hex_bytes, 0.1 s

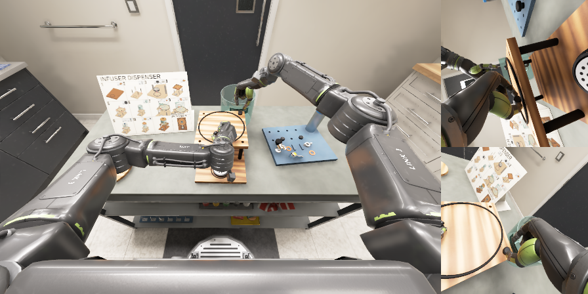R 93 408 567, -12 99 -10, -70 -2 72, 14, tips 15 26 124, 15 67 126, 6 43 74, -10 40 66, -21 39 59. L -13 448 421, -53 50 68, -79 -1 -61, 8, tips 15 -30 124, 15 -61 125, 7 -44 69, -10 -40 61, -21 -40 55. Base. Head 0 52. Camera 602, 0 79 62, 100 0 0

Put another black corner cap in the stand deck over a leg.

800800800800800800DA38008008008008008008008008008008008008008008007F67FD7F9800800800FFF8008008008008008008008007F48017FA7ED800800800800800800800800
